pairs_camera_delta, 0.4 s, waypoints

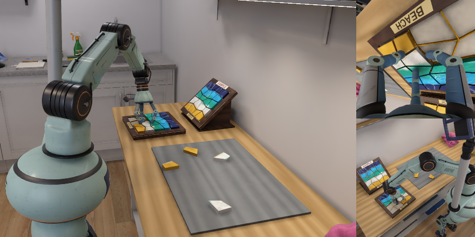R -164 11 1655, 8 100 6, 61 -10 79, 51, tips 0 -34 147, 29 17 146, -29 17 147. Base. Camera 654, 1 -93 -36

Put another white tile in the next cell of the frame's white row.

position x=+18 y=-21 z=-25 rotation rx=+1.3 ry=+3.9 rz=+0.6 grip=+4 thumb thumb_x=+0 thumb_y=-2 thumb_z=+0 index index_x=+2 index_y=+1 index_z=+0 middle middle_x=-2 middle_y=+1 middle_z=+0 | base forward=+0 left=+0 turn_left=+0.0
